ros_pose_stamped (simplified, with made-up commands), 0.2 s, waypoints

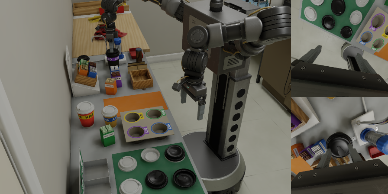R 466 -490 169, 1 0 -100, -43 -90 0, 53. L 434 415 282, 0 0 -100, 0 -100 0, 110. Base. Camera 940 1158 955, -32 -76 -57, -91 41 -3
right_pose: {position: {x: 0.4662, y: -0.4895, z: 0.1685}, orientation: {x: -0.976, y: 0.220, z: -0.003, w: 0.001}}
right_gripper: {position: 0.0533}
left_pose: {position: {x: 0.4339, y: 0.4153, z: 0.2824}, orientation: {x: -1.000, y: 0.000, z: -0.001, w: 0.000}}
left_gripper: {position: 0.1100}
base: {forward: 0.0000, left: 0.0000, turn_left: 0.000}

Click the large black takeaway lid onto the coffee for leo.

right_pose: {position: {x: 0.4664, y: -0.4888, z: 0.1519}, orientation: {x: -0.976, y: 0.219, z: -0.003, w: 0.002}}
left_pose: {position: {x: 0.4343, y: 0.4158, z: 0.2819}, orientation: {x: -1.000, y: 0.000, z: -0.001, w: 0.000}}
base: {forward: -0.0001, left: 0.0000, turn_left: 0.000}
